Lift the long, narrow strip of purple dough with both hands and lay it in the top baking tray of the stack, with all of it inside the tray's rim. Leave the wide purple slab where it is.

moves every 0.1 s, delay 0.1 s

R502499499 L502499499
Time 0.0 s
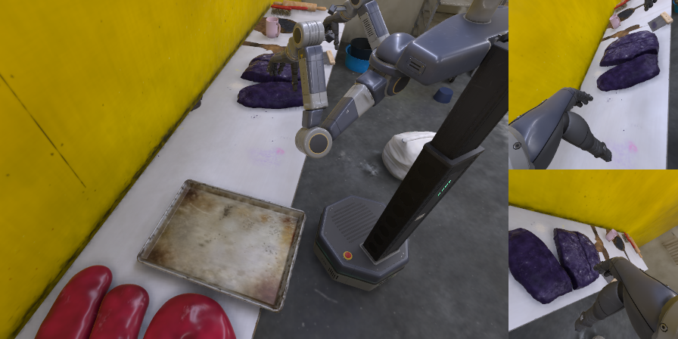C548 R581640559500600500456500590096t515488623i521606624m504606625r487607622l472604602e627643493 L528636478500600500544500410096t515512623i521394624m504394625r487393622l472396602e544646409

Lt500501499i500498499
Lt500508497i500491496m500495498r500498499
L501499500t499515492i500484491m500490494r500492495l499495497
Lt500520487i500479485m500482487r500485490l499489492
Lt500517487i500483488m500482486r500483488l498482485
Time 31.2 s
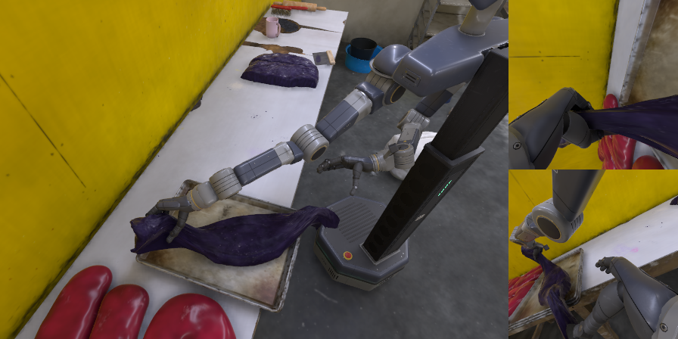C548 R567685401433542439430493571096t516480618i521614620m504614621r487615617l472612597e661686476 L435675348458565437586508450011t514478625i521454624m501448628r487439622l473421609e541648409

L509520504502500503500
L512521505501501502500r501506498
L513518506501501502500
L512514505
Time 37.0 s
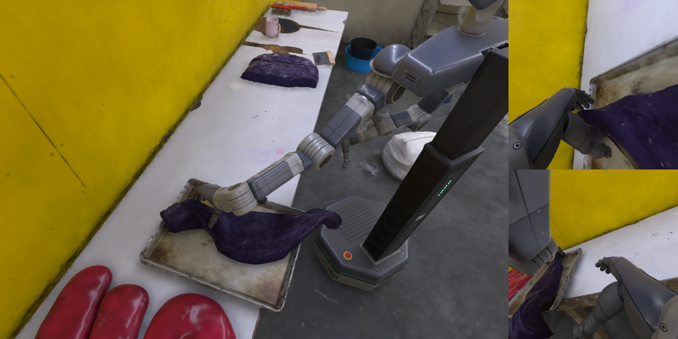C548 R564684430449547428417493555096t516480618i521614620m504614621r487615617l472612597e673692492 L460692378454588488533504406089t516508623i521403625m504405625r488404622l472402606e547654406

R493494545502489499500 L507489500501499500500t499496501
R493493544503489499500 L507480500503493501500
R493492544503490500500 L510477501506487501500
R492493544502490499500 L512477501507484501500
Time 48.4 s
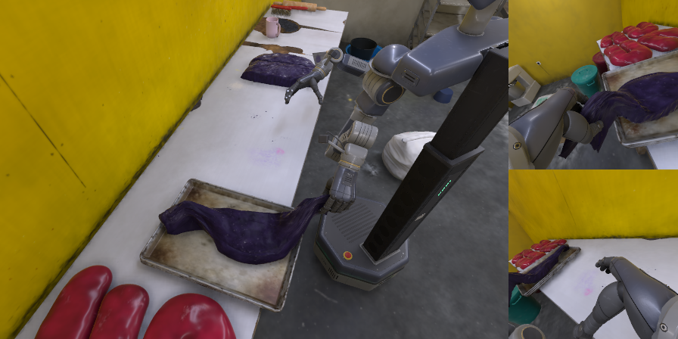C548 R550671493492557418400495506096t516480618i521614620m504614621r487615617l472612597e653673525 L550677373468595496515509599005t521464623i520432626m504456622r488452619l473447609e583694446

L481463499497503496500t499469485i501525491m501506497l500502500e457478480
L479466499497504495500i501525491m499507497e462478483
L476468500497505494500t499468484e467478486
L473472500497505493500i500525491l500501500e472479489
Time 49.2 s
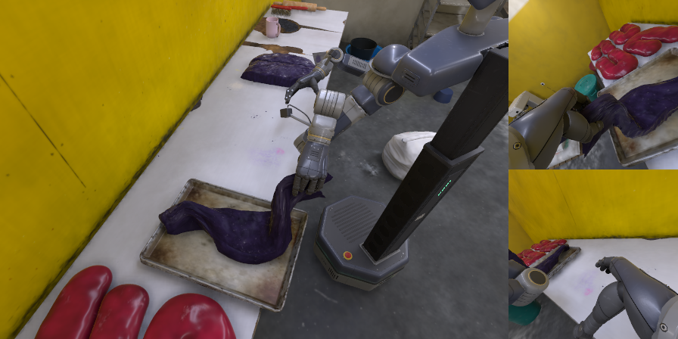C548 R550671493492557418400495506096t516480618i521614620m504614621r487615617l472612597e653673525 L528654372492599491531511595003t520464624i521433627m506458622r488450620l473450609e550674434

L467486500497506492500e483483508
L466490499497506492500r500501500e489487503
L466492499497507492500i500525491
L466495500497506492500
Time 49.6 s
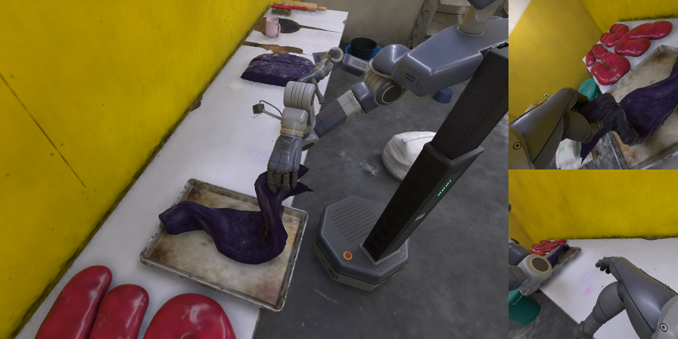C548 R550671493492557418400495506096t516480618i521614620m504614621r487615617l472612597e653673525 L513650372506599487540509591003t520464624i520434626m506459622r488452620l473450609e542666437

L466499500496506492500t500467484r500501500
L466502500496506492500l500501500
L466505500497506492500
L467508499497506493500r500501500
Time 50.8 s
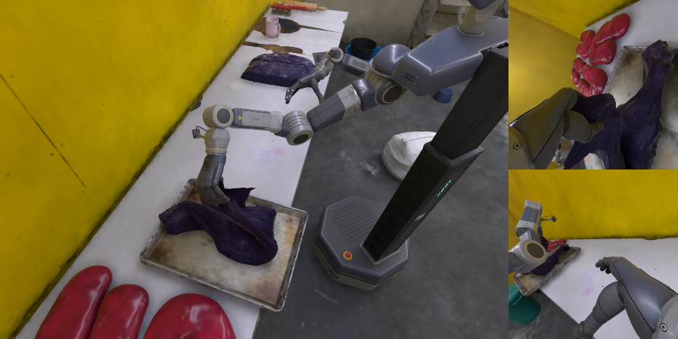C548 R551671493492557418400495506096t516480618i521614620m504614621r487615617l472612597e653673525 L473669371537589472560500580004t520465624i521437626m507456623r489455618l473451609e535654434

L486527498500502501500
L490521499
L494515499r500497503
L498509499
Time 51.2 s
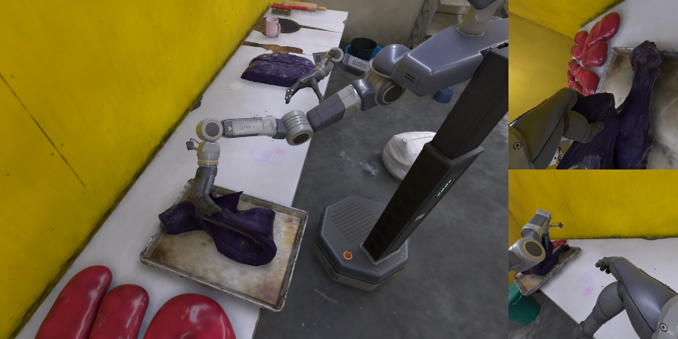C548 R551671493492557418400495506096t516480618i521614620m504614621r487615617l472612597e653673525 L467679371538588471561500579004t520465624i520437626m507456623r489456617l473451609e534653432

Lr499496503
hold
hold
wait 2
L501497500500500501500
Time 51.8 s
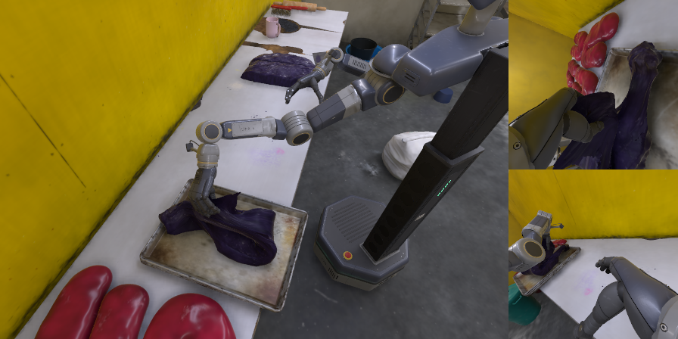C548 R551671493492557418400495506096t516480618i521614620m504614621r487615617l472612597e653673525 L466680371538588471561500579004t521465624i521437626m507456623r489456617l473451609e535653432

hold
hold
hold
hold
L502502499501501500500
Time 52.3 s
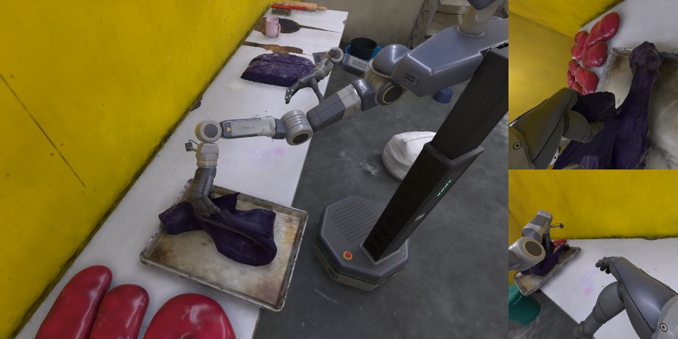C548 R551671493492557418400495506096t516480618i521614620m504614621r487615617l472612597e653673525 L466680371538588471560500580004t521465624i521437626m507456623r488455618l473451609e534652432

Lt497480493i500510497m498497501r498485506l496490502
L502500499500501501500t494515503i500483502m497472506r498466509l495467502
Lt494539501i500462499m499446504r499444505l499456497
Lt496549498i501465497m499449502r499452503l504462492
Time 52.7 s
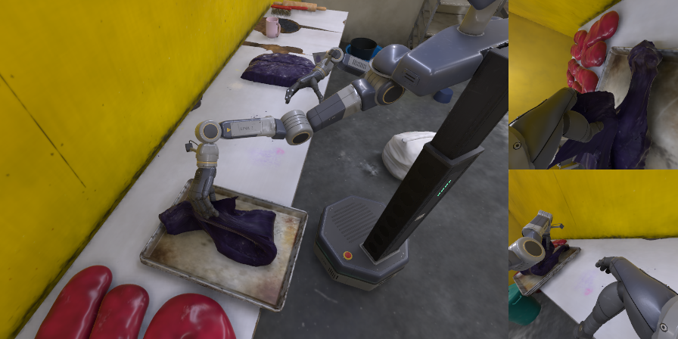C548 R551671493492557418400495506096t516480618i521614620m504614621r487615617l472612597e653673525 L466680371539587471560499580021t517470626i520424628m505443626r487442622l467429613e534652432

Lt499534496i501474495m499466497r502470497l504477491
Li500491498m499484496r501486496l502489495
Lm499493498r501492498l500492496
L502499500i500501500
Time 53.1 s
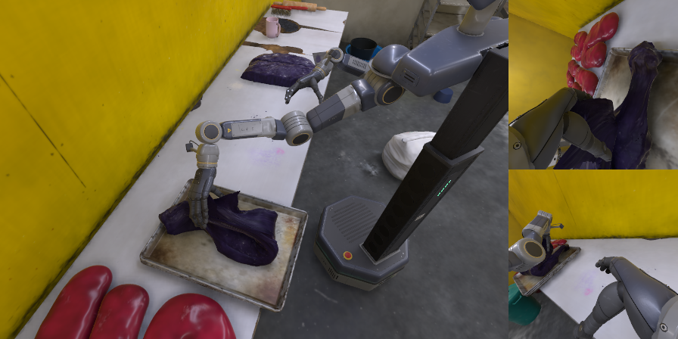C548 R550671493492557418400495506096t516480618i521614620m504614621r487615617l472612597e653673525 L466680371538588471561500579096t515512623i521394624m504395626r488395622l472400604e535653432

hold
hold
Lr500501500
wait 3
L502499499500500501500
hold
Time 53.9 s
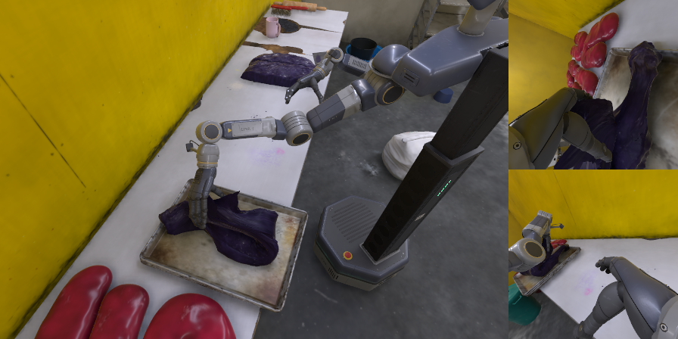C548 R551671493492557418400495506096t516480618i521614620m504614621r487615617l472612597e653673525 L466680371538588471561500579096t515512623i521394624m504393626r488394622l472396602e535653432

L501495501501500502500
L499491502501500503500
L498488503500499506500
L496486504500497509500
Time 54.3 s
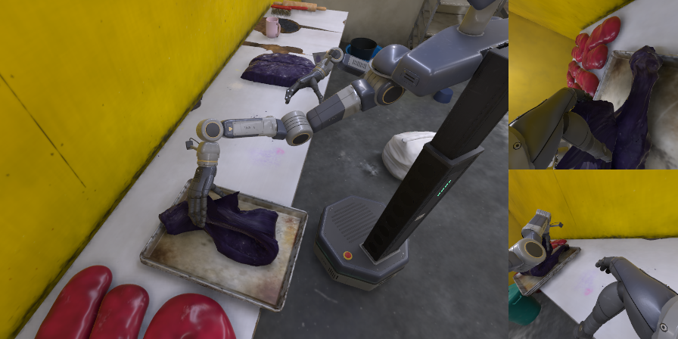C548 R551671493492557418400495506096t516480618i521614620m504614621r487615617l472612597e653673525 L465678371534589472561502579096t515512623i521394624m504393626r488394622l472396602e535653433

L494488504501496511500
L493489504501496513500
L492492505501496515500
L491495505502495517500
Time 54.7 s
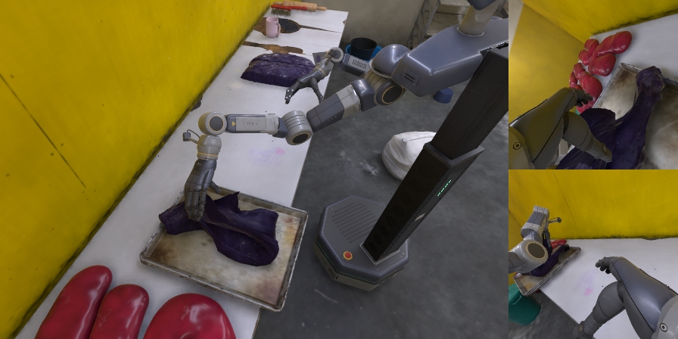C548 R551671493492557418400495506096t516480618i521614620m504614621r487615617l472612597e653673525 L461674374519595474555512583096t515512623i521394624m504393626r488394622l472396602e535655435

L490499505502495517500
L490501505501495517500
L489505505501495517500
L488508504501495516500
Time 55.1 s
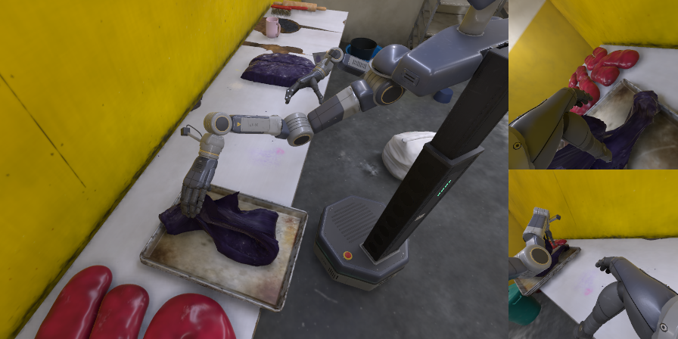C548 R551671493492557418400495506096t516480618i521614620m504614621r487615617l472612597e653673525 L455674376496597477544523587096t515512623i521394624m504393626r488394622l472396602e537659437

L488511503501496514500
L488515502501497512500
L488518501501497510500
L489521500500498507500
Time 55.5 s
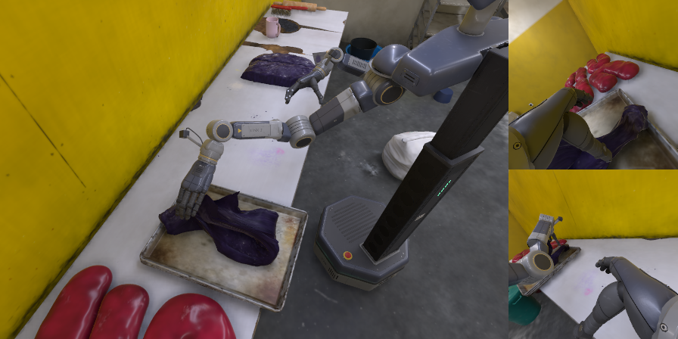C548 R551671493492557418400495506096t516480618i521614620m504614621r487615617l472612597e653673525 L448680378477595478533529590096t515512623i521394624m504393626r488394622l472396602e539663439

L491523498
L492525497500500501500
L494525497
L496523496
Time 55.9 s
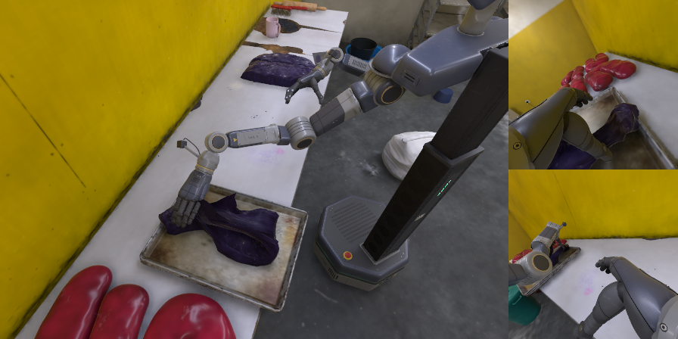C548 R551671493492557418400495506096t516480618i521614620m504614621r487615617l472612597e653673525 L443690377474594477531531590096t515512623i521394624m504393626r488394622l472396602e540663438

L499519496l499500500
L501515497
L502511498
Lt500498501
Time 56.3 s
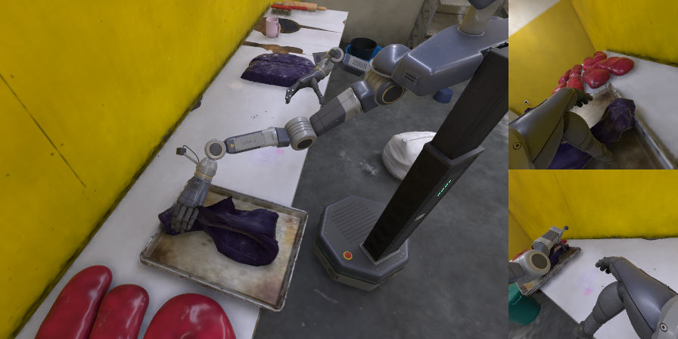C548 R551671494492557418400494506096t516480618i521614620m504614621r487615617l472612597e653673525 L442696376474594477531531590096t515514622i521394624m504393626r488394622l472396603e539662436

Ll499499499
Lt499497501l499498499
Lt499494502i500501501m500504500r500503500l499500500
Lt499487502i500509502m500512500r500512500
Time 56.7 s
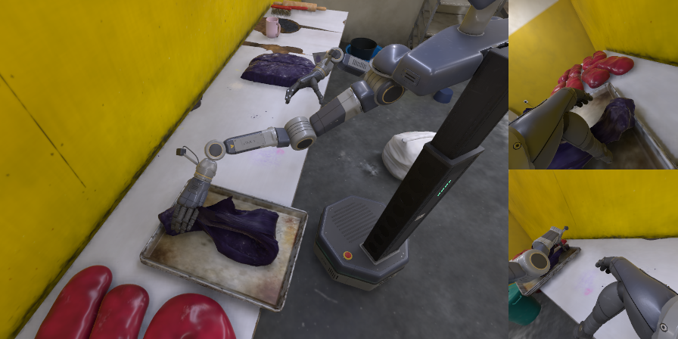C548 R551671493492557418400495506096t516480618i521614620m504614621r487615617l472612597e653673525 L441697376474594477531530590096t516514622i521394624m504393626r488394622l472396603e539662435

L503504499500499501500r499512500l501500500
Lt500490501i500510501m500511500r499512500l500498499
Lt500487501i500511500m500512500r500512500
Lt499486501i500510500m500512500r500512500
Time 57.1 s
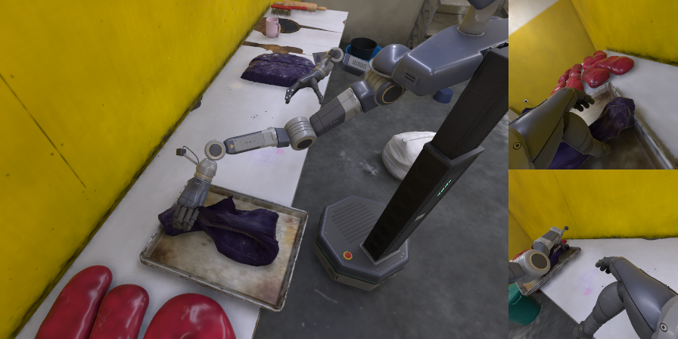C548 R551671493492557418400495506096t516480618i521614620m504614621r487615617l472612597e653673525 L442697376474594477531531590083t516504624i521406626m504407626r487408622l472394601e539662435

Lt499499500i500509499m500512499r500512500
Li500510500m500512500r500512500
Li500511500m500512500r500512500
Li500512500m500512500r500512500
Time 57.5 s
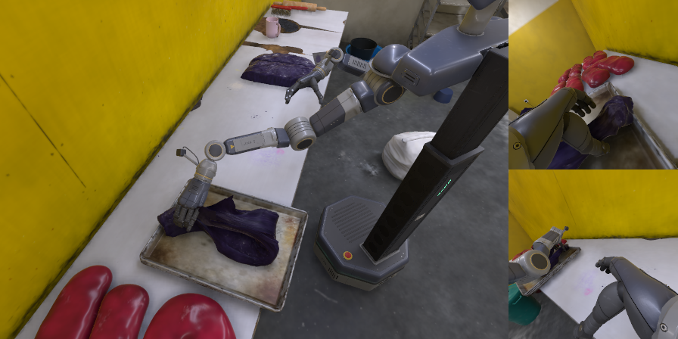C548 R551671493492557418400495506096t516480618i521614620m504614621r487615617l472612597e653673525 L442697376474594477531531590066t516503624i521419626m504423625r487424622l472394601e539662435

Li500512500m500512500r500512500
Li500513500m500512500r500511500
Li500513500m500505500r500506500
Li500507500m500505500r500504500
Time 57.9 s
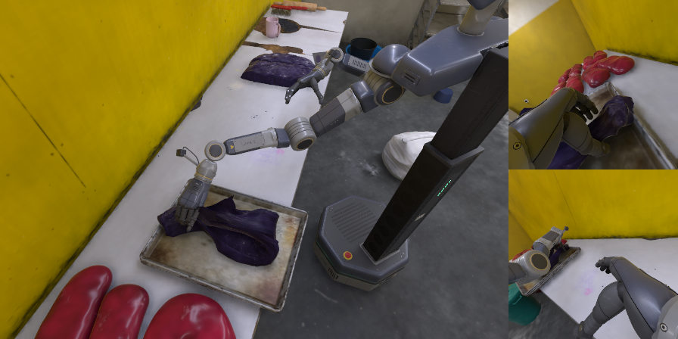C548 R551671493492557418400495506096t516480618i521614620m504614621r487615617l472612597e653673525 L442697376474594477531531590052t516503624i521435626m504438626r487439622l472394601e539662435

Lt499493501i500503499m500502499r500504500l500501501
Lt500481501i500507497m500505498r500504500l500502501
Lt501469499i499512495m501507497r500504500
Lt501467498i499515495m501507498
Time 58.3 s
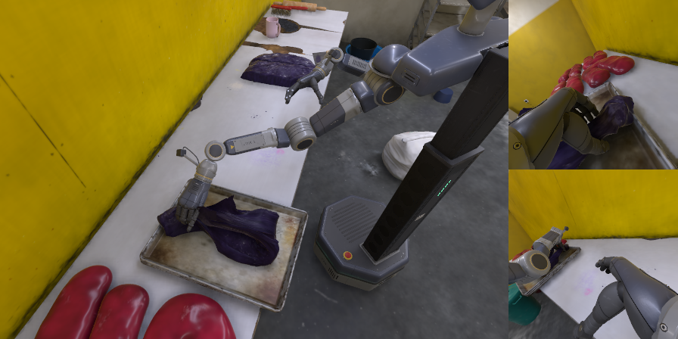C548 R551671493492557418400495506096t516480618i521614620m504614621r487615617l472612597e653673525 L442697376473594477531531590042t516497625i521438626m504443624r487443622l472395602e539662435

Lt500470496i499518494m500507498r500504500l500499499
Lt500472496i499521494m500510498r500506500
L502501499t500473495i499522493m500511497r500506500
Lt500472494i499523492m501512497r500505499l500499500
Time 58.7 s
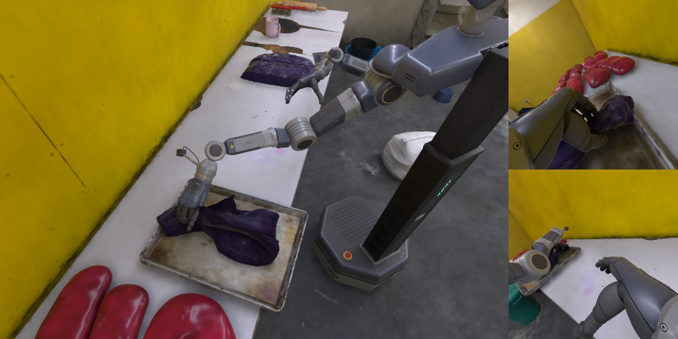C548 R551671493492557418400495506096t516480618i521614620m504614621r487615617l472612597e653673525 L442697376473593477530531590030t518488625i520440626m504445625r487449622l472395601e539662435

L502502500t499471494i499523492m501512497
Lt499471494i499523492m501512496
L502502501t499470494i501522492m501512496l500503502
L502502501t499469493i503522492m502513495
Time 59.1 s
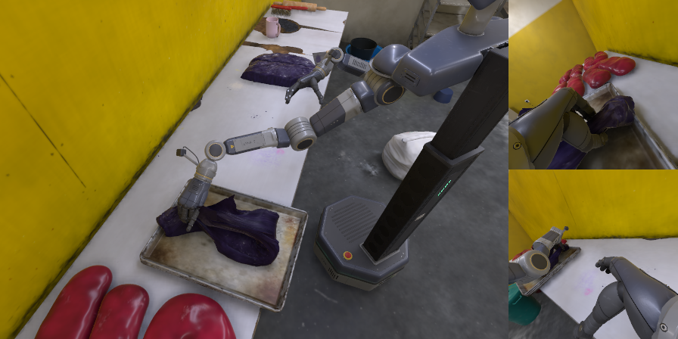C548 R551671493492557418400495506096t516480618i521614620m504614621r487615617l472612597e653673525 L442697375473593476530532590026t519487624i518445626m503448626r487451622l472393601e539662435

L502502501i498522491
L501502501t498468493
L501502501i498523490m500512494l500501501
Lt498467492
hold
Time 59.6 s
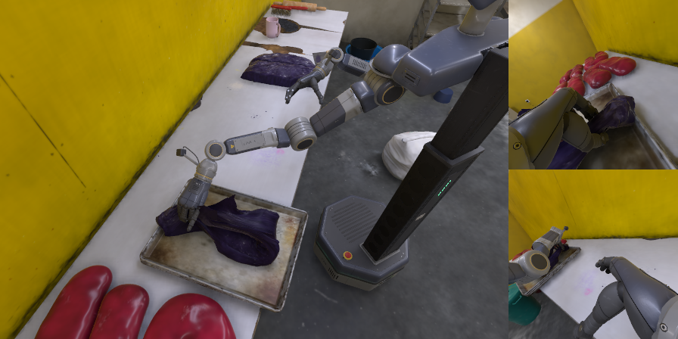C548 R551671493492557418400495506096t516480618i521614620m504614621r487615617l472612597e653673525 L442696375473593476530532590024t520487625i522446627m506450626r487451622l473396603e539662435

L501501501l499500500
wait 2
L501501502l500499499
hold
L501500501l500498499
Ll500498499
Lt497469493i497521491
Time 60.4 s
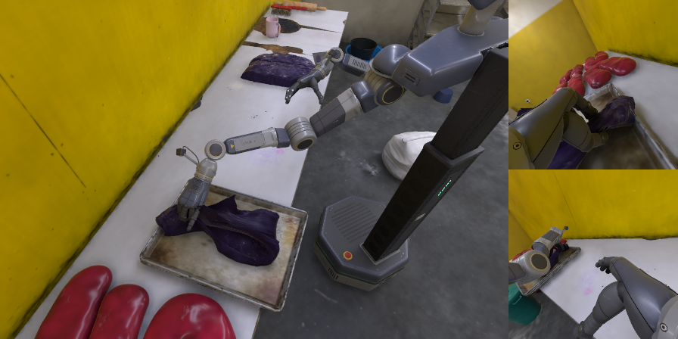C548 R551671493492557418400495506096t516480618i521614620m504614621r487615617l472612597e653673525 L442696375473593476530532590022t521486624i522447627m506450626r487452622l472394601e539662435

Ll500502502
L501500501l500502501
L502499501t497470493m498510495
Lt497471494i498520492l500499499
L502499499i498519492l499498499
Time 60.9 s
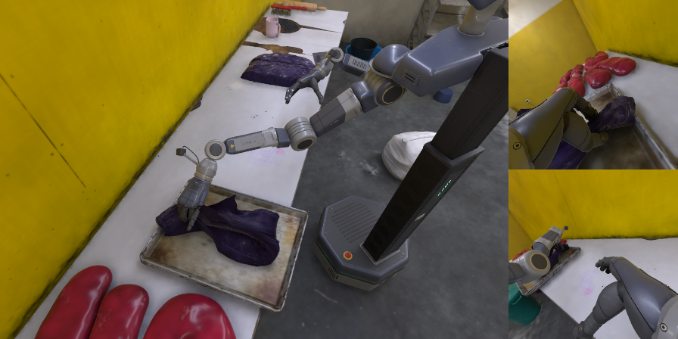C548 R551671493492557418400495506096t516480618i521614620m504614621r487615617l472612597e653673525 L442696375473593476530532590022t520486624i521447626m505451626r487452622l473397603e539663435

L502498496501500500500t497473495i499518493m503508496l499497499
L504496490501499501500t497474495i499517493
L505495485501498501500t497475495r500501500l500501501
L507494481501497501500i500515494l500502501
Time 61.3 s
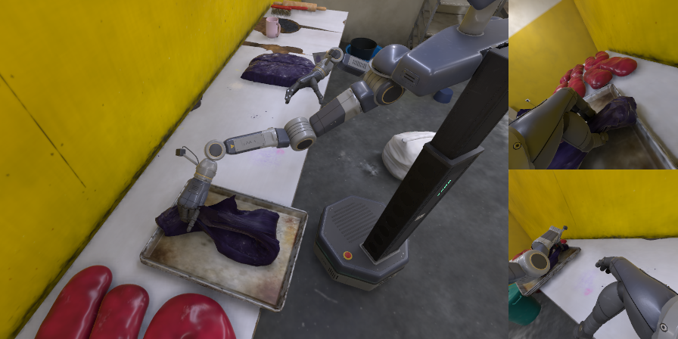C548 R551671494492557418400495506096t516480618i521614620m504614621r487615617l472612597e653673525 L442695374473593476529531590021t520487625i520449626m504452626r487452621l472394601e539662435

R502499499 L508493479501496502500t495474496i495513495
L509494478501497502500t495469494i493514494
L510494478500497502500t495467494m500505497l500498499
L512495478500497502500i494516493
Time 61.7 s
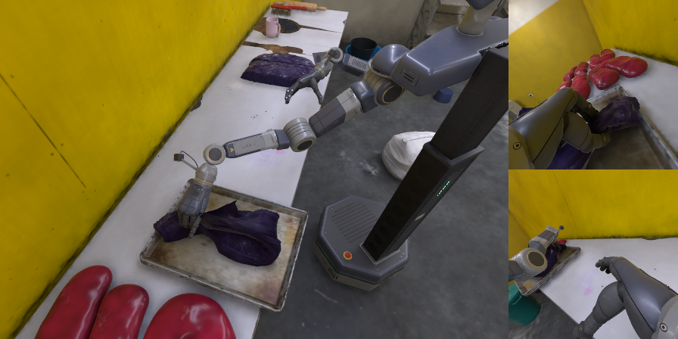C548 R550671494492557418400495506096t516480618i521614620m504614621r487615617l472612597e653673525 L444694367472593476523530592022t523489624i525450626m504455625r487453621l472396602e539660432

L512496479500497501500t493465493
L513497478500497501500l500502501
L514499479500497502500t492470493
L515501480500498502500t491473494
